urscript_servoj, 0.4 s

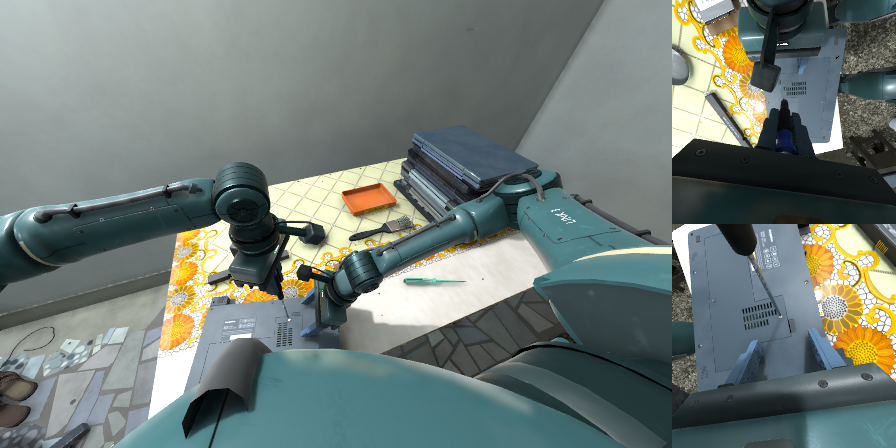R joints 71 43 -113 120 47 -33 17, 342 -41 39, 15 56 -82, 97 -25 1, 66. L joints 84 17 -87 110 85 -93 -28, 356 3 192, 0 0 -100, -86 51 0, 17. Torso joints 382. Base. Head -20 45. Camera 105 -28 572, 67 -24 -71, -34 -94 0
servoj([1.2458, 0.7547, -1.9715, 2.0871, 0.8244, -0.5817, 0.3015]) # right
rq_move(103) # right
servoj([1.4601, 0.3053, -1.5153, 1.9277, 1.4785, -1.6302, -0.4899]) # left
rq_move(217) # left
set_torso([0.382])
set_base([0.000, 0.000, 0.0000])
set_head([-0.3506, 0.7842])

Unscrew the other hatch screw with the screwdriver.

servoj([1.2358, 0.7511, -1.9695, 2.0816, 0.8078, -0.5857, 0.3081]) # right
servoj([1.4761, 0.2956, -1.5340, 1.9127, 1.4877, -1.6121, -1.4683]) # left
rq_move(255) # left
set_base([0.000, 0.000, 0.0002])
